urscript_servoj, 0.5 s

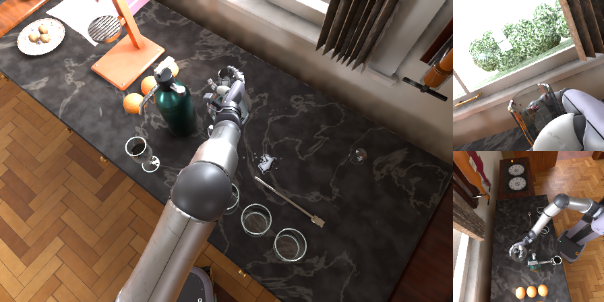R joints 132 34 -8 90 -26 40 81, 655 -377 160, 86 44 -24, 46 -89 0, 53, tips 13 7 105, 17 73 106, 3 72 105, -11 73 102. Torso joints 778. Camera 137 -369 830, 40 1 -92, -13 -99 -6
servoj([2.3102, 0.5932, -0.1369, 1.5691, -0.4491, 0.7016, 1.4209])
rq_move(87)
set_thumb([0.013, 0.007, 0.105])
set_index([0.017, 0.073, 0.106])
set_middle([0.003, 0.072, 0.105])
set_ring([-0.011, 0.073, 0.102])
set_torso([0.778])

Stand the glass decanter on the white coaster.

servoj([2.6070, 0.6269, -0.2755, 1.7169, -0.5367, 0.6101, 1.4295])
rq_move(0)
set_thumb([0.013, -0.010, 0.103])
set_index([0.017, 0.089, 0.104])
set_middle([0.004, 0.090, 0.105])
set_ring([-0.011, 0.089, 0.102])
